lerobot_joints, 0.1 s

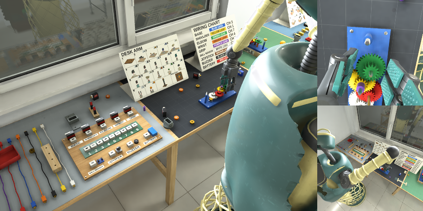R joints 123 15 10 109 -52 -21 -50, 677 -236 73, 0 0 -100, -100 -6 0, 52. Torso joints 703. Base. Camera -362 565 1017, 71 -25 -66, -33 -94 0
{"j1.pos": 122.8, "j2.pos": 14.7, "j3.pos": 10.3, "j4.pos": 109.5, "j5.pos": -51.8, "j6.pos": -21.4, "j7.pos": -50.3, "grip.pos": 46, "t1.pos": 703.2, "forward.pos": 0.0, "left.pos": 0.0, "turn_left.pos": 0.0}

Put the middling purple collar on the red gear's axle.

{"j1.pos": 122.8, "j2.pos": 14.7, "j3.pos": 10.2, "j4.pos": 109.5, "j5.pos": -51.8, "j6.pos": -21.4, "j7.pos": -50.3, "grip.pos": 51, "t1.pos": 703.2, "forward.pos": 0.0, "left.pos": 0.0, "turn_left.pos": 0.0}
